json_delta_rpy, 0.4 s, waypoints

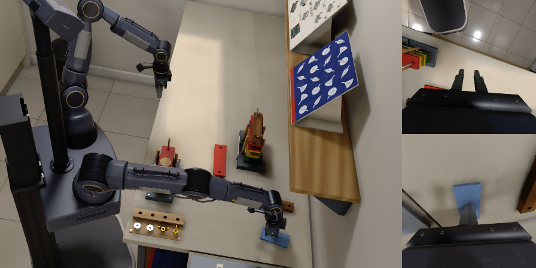R 687 -484 27, 26 -12 -96, 65 76 8, 0. L 430 202 242, 0 0 -100, 26 96 0, 24. Base. Camera -122 -1137 1535, 35 59 -72, 91 -39 13

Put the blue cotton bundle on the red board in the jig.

{"right": {"position": {"x": -50.6, "y": 23.3, "z": -6.8}, "rotation": {"roll": 6.3, "pitch": 13.0, "yaw": 1.4}}, "left": {"position": {"x": 0.3, "y": -0.3, "z": 0.0}, "rotation": {"roll": 0.0, "pitch": 0.3, "yaw": 0.1}}, "base": {"forward": 0.2, "left": -0.2, "turn_left": 0.0}}
